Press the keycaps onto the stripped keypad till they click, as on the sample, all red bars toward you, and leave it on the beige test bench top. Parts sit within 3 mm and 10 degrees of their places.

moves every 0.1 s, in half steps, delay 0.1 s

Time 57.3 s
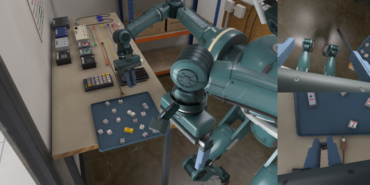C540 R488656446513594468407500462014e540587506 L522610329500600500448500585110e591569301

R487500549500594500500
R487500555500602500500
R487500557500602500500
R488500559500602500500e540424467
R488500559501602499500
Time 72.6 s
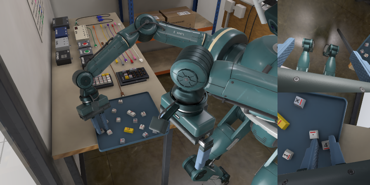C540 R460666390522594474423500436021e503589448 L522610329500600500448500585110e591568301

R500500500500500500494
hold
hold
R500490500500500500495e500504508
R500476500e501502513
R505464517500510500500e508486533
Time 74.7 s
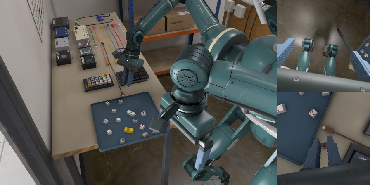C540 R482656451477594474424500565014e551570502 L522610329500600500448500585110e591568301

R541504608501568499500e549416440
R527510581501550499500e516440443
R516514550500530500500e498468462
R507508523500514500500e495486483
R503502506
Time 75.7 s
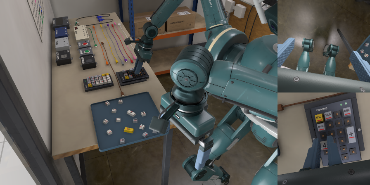C540 R492660476467594489468500595014e560553491 L522610329500600500448500585110e591568301

R500524500
R500524500
R500532500
R500532500
R500530500
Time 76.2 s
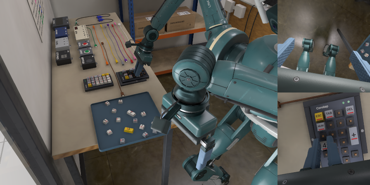C540 R492662476466593489468499595013e558554491 L523609329500600500448500585110e591568300

R500518500
R500504500
R500502500
hold
hold
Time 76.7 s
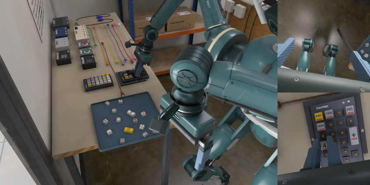C540 R492662476467594489468500595013e559554491 L522610329500600500447500585110e591568301

hold
R500502500500500500510
R500500500
hold
hold
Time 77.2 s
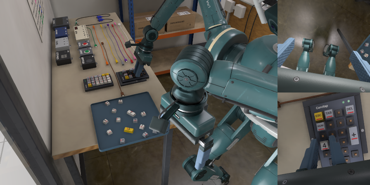C540 R492662476467594489468500595023e559554491 L522610329500600500448500585110e591568301

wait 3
R500498500
R499496501
R500490500
R499482496500498500500
R490482474500494500500
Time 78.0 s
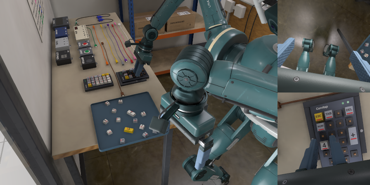C540 R492661476467594489468500595023e560553491 L522610329500600500448500585110e591568301

R476486449500488500500
R463492417501482499500
R453496394500476500500
R450500384500474500500
R451502383500472500500
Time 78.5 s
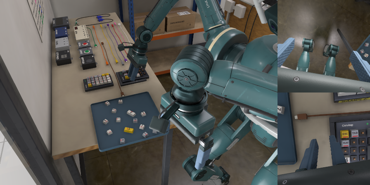C540 R484658459469594485455499590023e551552484 L522610329500600500448500585110e591568301

R450500381500472500500
R450500381497474500500
R450500381497472500500
R450500381499472501500
R450498381499472501500
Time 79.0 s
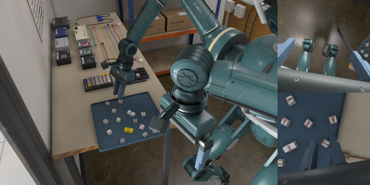C540 R471658428475594478434500576023e531555470 L522610329500600500448500585110e591568301

R452500387499474501500e439548458
R462514413499480501500e445552472
R473528443499488501500
R486522472499494501500
hold
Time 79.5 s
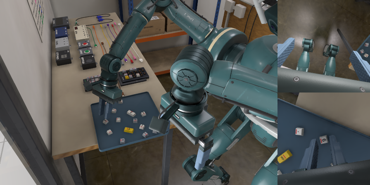C540 R460661402479594473421500561023e516566459 L522610329500600500448500585110e591568301

hold
hold
hold
hold
R500508500
R500516500500498500500
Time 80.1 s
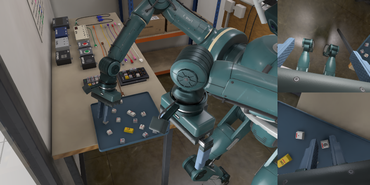C540 R459662401479594473420500560023e516567459 L522610329500600500448500585110e591568301

R500520500
R500516500
R500510500
hold
hold
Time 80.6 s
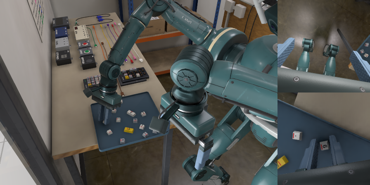C540 R459666401479594473420500560023e514569458 L522610329500600500448500585110e591568301

hold
R500500500500500500494
hold
hold
R500500500500500500494
hold
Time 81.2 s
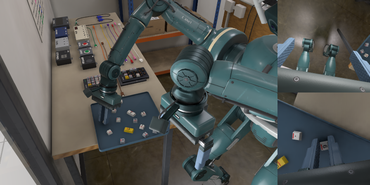C540 R459666401479594473420500560015e514569458 L522610329500600500448500585110e591568301

R500500500500500500495
hold
R500500500500500500495
R500492500
R501478501
R506466513500496500500
R515458535500488500500
R522462564500480500500
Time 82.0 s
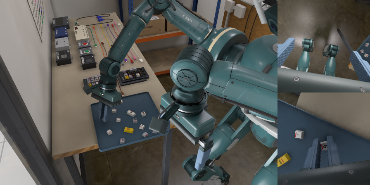C540 R460662402480594472419500559014e516567460 L522610329500600500448500585110e591568301

R532476592500470500500
R540490607501466499500
R544498611501464499500e555542612
R544500611501464499500e560544600
R544500611501462499500e563542586
